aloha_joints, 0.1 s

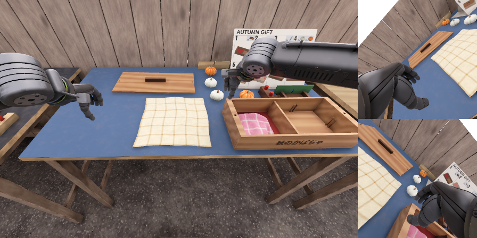R joints 117 45 -115 102 73 -60 64, 589 -187 156, 2 0 -100, 100 0 2, 37, tips 13 15 104, 18 64 105, 3 64 105, -11 65 102, -23 66 92. L joints 133 72 -120 132 69 -69 65, 464 254 182, 9 0 -100, -100 -1 -9, 46, tips 12 -10 104, 18 -68 106, 3 -68 105, -11 -69 102, -23 -70 92. Torso joints 611. Base. Head 0 46. Camera 134 1 483, 70 0 -72, 0 -100 0
[2.317, 1.253, -2.094, 2.310, 1.204, -1.205, 1.134, 0.57, 0.012, -0.010, 0.104, 0.018, -0.068, 0.106, 0.003, -0.068, 0.105, -0.011, -0.069, 0.102, -0.023, -0.070, 0.092, 2.045, 0.788, -2.010, 1.787, 1.276, -1.049, 1.109, 0.45, 0.013, 0.015, 0.104, 0.018, 0.064, 0.105, 0.003, 0.064, 0.105, -0.011, 0.065, 0.102, -0.023, 0.066, 0.092, 0.611, 0.000, 0.000, 0.000, 0.000, 0.800]

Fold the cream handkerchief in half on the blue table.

[2.317, 1.253, -2.093, 2.310, 1.205, -1.205, 1.133, 0.57, 0.012, -0.010, 0.104, 0.018, -0.068, 0.106, 0.003, -0.068, 0.105, -0.011, -0.068, 0.102, -0.023, -0.070, 0.092, 2.008, 0.688, -1.993, 1.776, 1.223, -1.067, 1.228, 0.49, 0.013, 0.013, 0.104, 0.018, 0.066, 0.105, 0.003, 0.066, 0.105, -0.011, 0.065, 0.102, -0.023, 0.068, 0.092, 0.611, 0.000, 0.000, 0.000, 0.000, 0.800]
